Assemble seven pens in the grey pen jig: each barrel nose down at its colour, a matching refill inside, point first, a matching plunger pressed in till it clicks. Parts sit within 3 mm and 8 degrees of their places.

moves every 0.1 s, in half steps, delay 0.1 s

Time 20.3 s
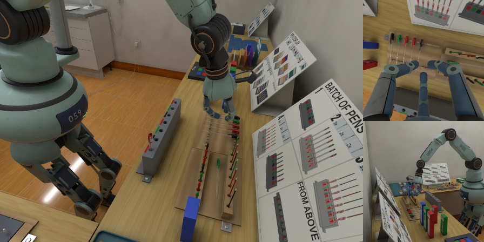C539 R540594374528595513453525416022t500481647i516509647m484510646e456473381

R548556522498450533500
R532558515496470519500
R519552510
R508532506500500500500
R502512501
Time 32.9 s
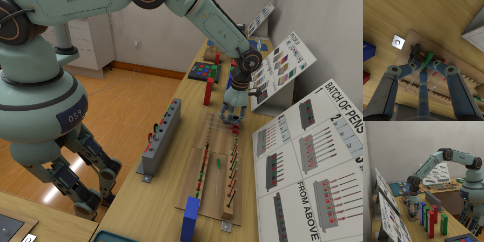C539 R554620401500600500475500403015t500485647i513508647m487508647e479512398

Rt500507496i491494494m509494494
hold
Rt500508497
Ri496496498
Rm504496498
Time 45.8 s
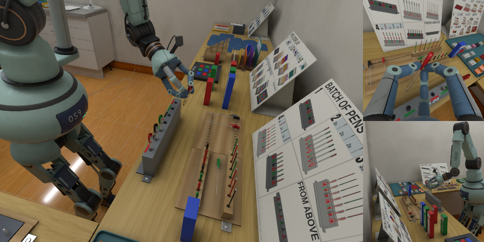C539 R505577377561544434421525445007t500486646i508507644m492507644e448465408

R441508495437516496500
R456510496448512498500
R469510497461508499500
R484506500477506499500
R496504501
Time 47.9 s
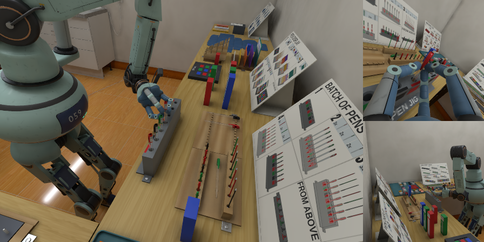C539 R490595375551500414414500449007t500486646i507507644m492507644e472508428

Rt500499499i505501501m495501501
Rt500495501i509503503m491503503
Rt500495500i509503503m491503503
Rt500496501i508502503m492502503
Rt500498500i503501501m497501501
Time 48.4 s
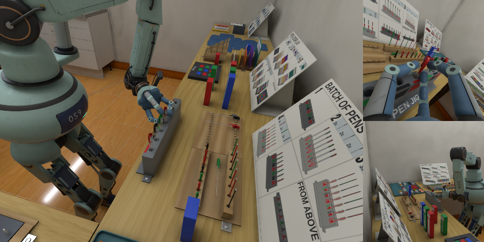C539 R490597375551500414414500449020t500481647i515509646m485509646e473510428

Ri501500500
hold
Rm497500501
hold
R499498502m497500500
R491492514
R486480526m498500500
R488460529m501500500
R496444528502500500500t500501500i499500500
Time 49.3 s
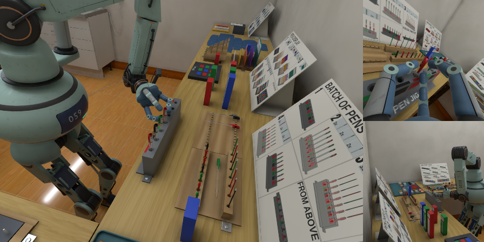C539 R488594378551500414414500449024t500480647i517510647m482510647e471508431

R513438522510496500500
R531436519520494499500m501500500
R543452517539490499500
R548474511553484500500
R552486511560482502500
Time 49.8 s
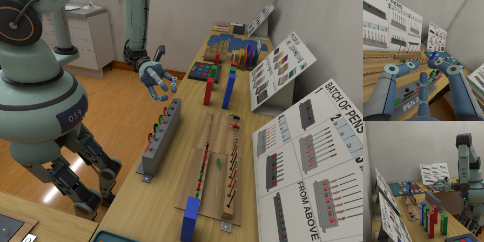C539 R494580384555515418417509446022t500481647i516510647m483510647e460484428

R558490511563482504500
R565492514563478506500
R570496517562476510500
R574502518555472516500
R581508522552466521500
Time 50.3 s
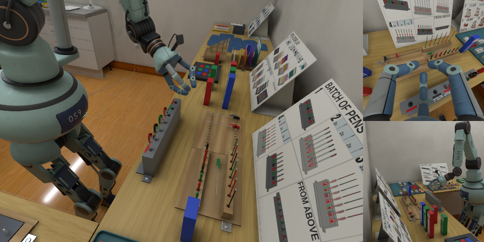C539 R511579388565556449425537445022t500481647i516510647m483510647e443461407

R584514526545460526500
R584520528538454532500
R580528525527452537500
R575534524517450539500
R574534526508450541500
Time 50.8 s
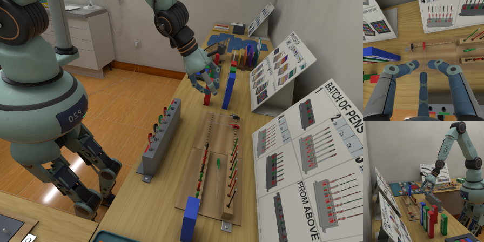C539 R532585397555583499437541434022t500481647i516510647m483510647e446462395

R570536527497450542500
R564544526489452542500
R560548527482454539500
R553552527477460534500
R547554524474466531500
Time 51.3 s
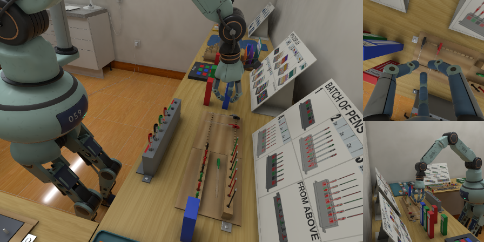C539 R549596404515598511461516409022t500481647i516510647m483510647e467485395

R533554517482482519500
R519548510
R507528504500498498500
hold
hold
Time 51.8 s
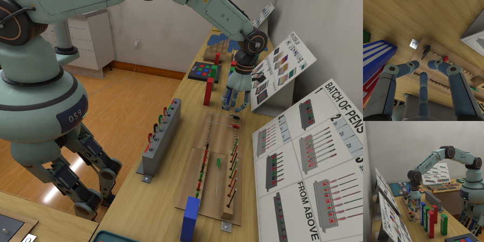C539 R556608408499600500475500403022t500481647i516510647m483510647e478508401

hold
R502500500
hold
hold
hold
R500520500500502500500
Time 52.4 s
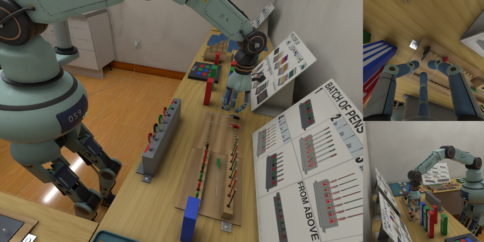C539 R556608408500600500475500403022t500481647i516510647m483510647e478508401

R498540499
R498542499
R500534500
R500528500
R500526500
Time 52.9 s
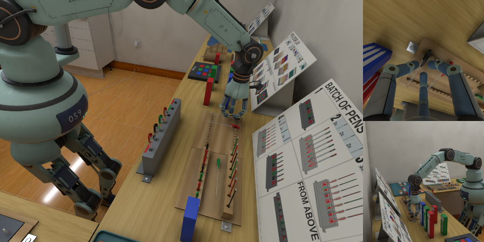C539 R556617408500600500474500403022t500481647i516510647m483510647e479512401

R500514500
hold
hold
Rt500505500i496497500m504497500
hold
Rt500505500i495497500m505497500
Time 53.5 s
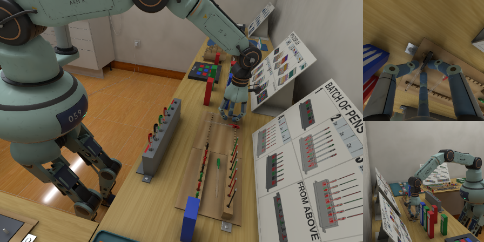C539 R556620408500600500474500403021t500482647i516509647m484510647e480515401

Rt500501499i498499499m502499499
Rt500504498i495497497m505497497
Rt500508495i491494494m508494494
Rt500508496m508495495
Ri493495496m507495496
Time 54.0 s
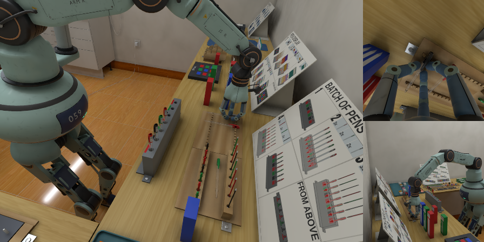C539 R556620408500600500474500403011t500485646i510507645m489507645e480515401

hold
hold
R500478500
R498456499
R491444496505504495500
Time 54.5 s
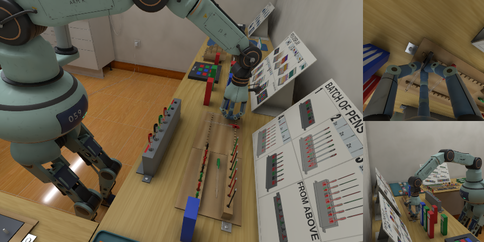C539 R556618408500600500474500403006t500485646i507506644m493506643e480513401

R484440493510510489500
R471434488519522477500
R455432484527536465500
R445430484523542458500
R439434483516546455500
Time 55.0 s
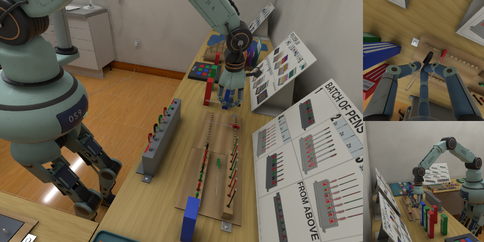C539 R551601406519598512460518410006t500485646i507506644m493506643e469487396

R434440482506548455500
R430446479496546458500
R428454480487544460500
R422464475479542462500
R419474470470540468500
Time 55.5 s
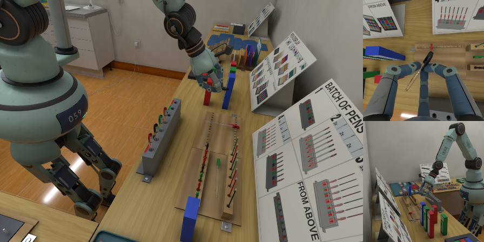C539 R534584401560580497440543433006t500485646i507506644m493506643e446462397

R420478473463536472500
R421486477453532476500
R421494477446530480500
R426500480439526485500
R432504481436522488500
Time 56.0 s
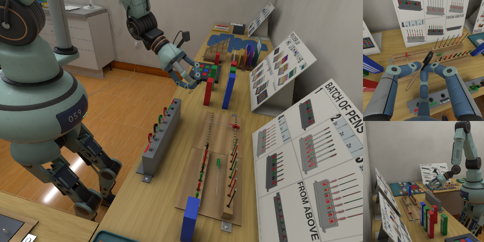C539 R512577391570552451430537439006t500485646i506506644m493506643e444461409

R439508483434520491500
R443510485435520495500
R455510490444516497500
R470508493456512498500
R483508496475508498500
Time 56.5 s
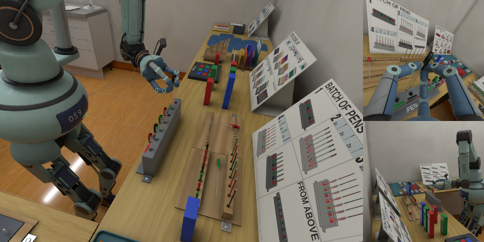C539 R495576385561510421421506439006t500485646i506506644m493506643e459483428

hold
hold
R500502502500500500500
hold
hold
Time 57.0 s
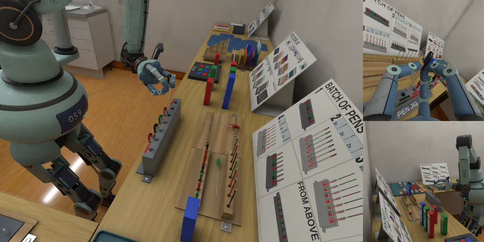C539 R492576385558500419419500442006t500485646i506506644m493506643e462489431

R502500500
hold
hold
hold
R501512498
R501522496
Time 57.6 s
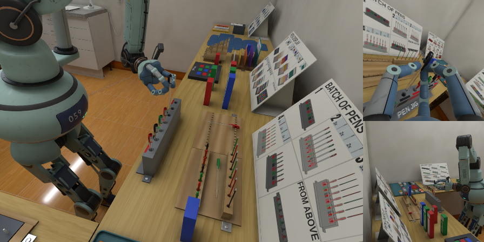C539 R493576385558500419419500442006t500485646i506506644m493506643e462489431

R501528498
R500530500
R500534500
R500538500
R500542500
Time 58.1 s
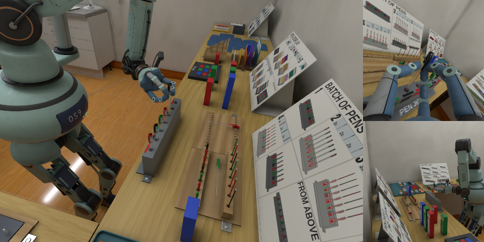C539 R493584384558500419419500442006t500485646i506506644m493506643e466497432

R500544502
R500544502
R500538500t500507497
R500524498t500504498i500498499m499498500
Rt500499500i506501502m494501502
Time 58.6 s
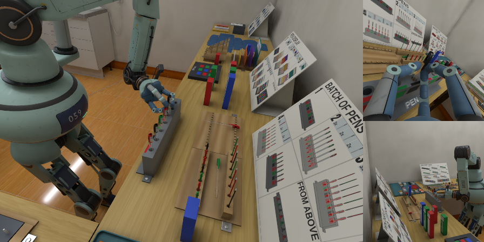C539 R493595384558500419419500442006t500485646i506506644m493506643e470509435

Rt500496501i510504503m490504503
Rt500495501i510504503m490504503
Ri509504503m491503503
Rt500498500i504501501m496501501
Ri501500500
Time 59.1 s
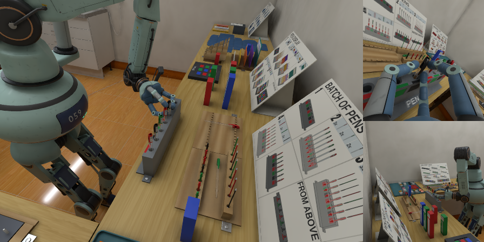C539 R493596384558500419419500442022t500481647i516510646m485509646e470510435

hold
Rm498500501
hold
R500498502
R491490514
R484478526
R486456530m500500499
